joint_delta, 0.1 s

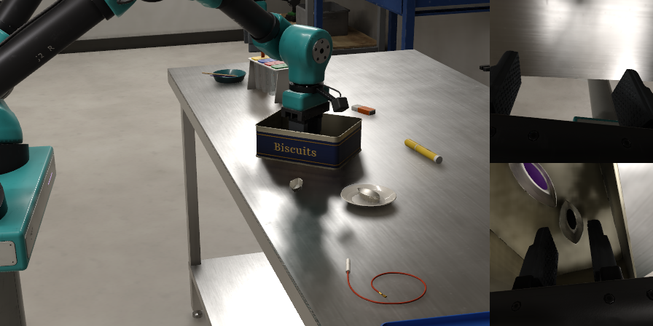R joints -22 56 81 -21 54 84, 701 -7 45, -2 2 -100, -74 -68 0, 33. L joints -1 30 94 -24 59 13, 638 343 172, 0 0 -100, 0 -100 0, 94. Camera 425 -1591 589, 9 93 -35, 99 -10 -2

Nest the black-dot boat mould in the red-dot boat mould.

R502510516472472523500
